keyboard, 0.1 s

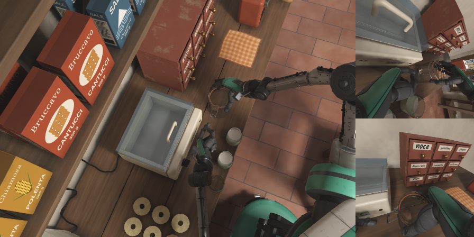R 68 1209 531, -41 88 -23, -51 -1 86, 83, tips 16 -1 125, 22 97 125, 5 96 125, -12 93 121, -27 93 108. L 61 1210 392, 75 20 63, 62 -54 -56, 0, tips 33 -78 95, 29 -110 122, 5 -41 64, -10 -37 59, -22 -37 55. Camera 1305, -8 93 35, 100 8 0

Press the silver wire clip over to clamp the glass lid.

R> x15 L> f1 w1
